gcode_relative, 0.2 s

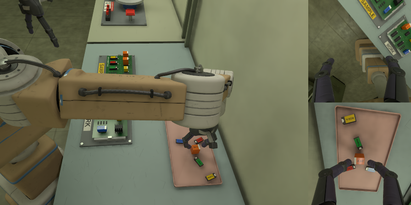R 373 -526 58, -1 0 -100, -67 74 0, 39, tips 0 -28 145, 0 28 146. L 310 148 274, 0 0 -100, 0 -100 0, 126, tips 0 75 146, 0 -74 147. Base. Camera -62 -591 724, 57 34 -74, 56 -83 5

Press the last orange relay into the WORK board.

T1 G91 G1 X0.3 Y0.3 Z-11.1
T2 G91 G1 X0.3 Y-0.1 Z-0.1
